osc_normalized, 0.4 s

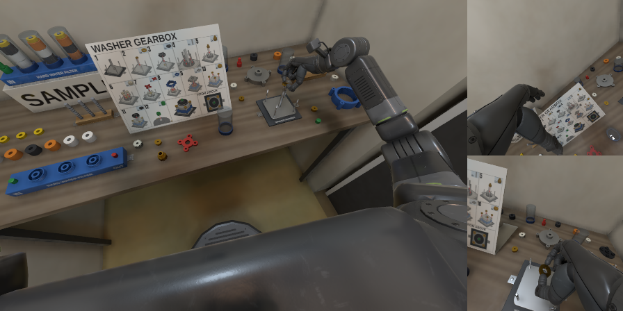R 571 -318 124, -1 42 -91, 100 2 0, 12, tips 18 27 107, 18 63 108, 6 44 68, -10 42 60, -22 40 54. L 568 24 530, 0 0 -100, -100 0 0, 96, tips 15 12 123, 21 -106 124, 4 -106 125, -13 -107 122, -28 -104 102. Base. Head -12 59. Camera 72 -17 565, 48 -11 -87, -21 -98 0

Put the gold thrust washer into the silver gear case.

[0.000, 0.000, -0.046, 0.001, 0.001, 0.007, 0.80, 0.000, 0.000, 0.000, 0.000, 0.000, 0.000, 0.000, 0.000, 0.000, 0.000, 0.000, 0.000, 0.000, 0.000, 0.000, 0.000, 0.000, 0.000, 0.000, 0.000, 0.000, -1.00, 0.000, 0.000, 0.000, 0.000, 0.000, 0.000, 0.000, 0.000, 0.000, 0.000, 0.000, 0.000, 0.000, 0.000, 0.000, 0.000, 0.000, 0.000, 0.000, 0.000]
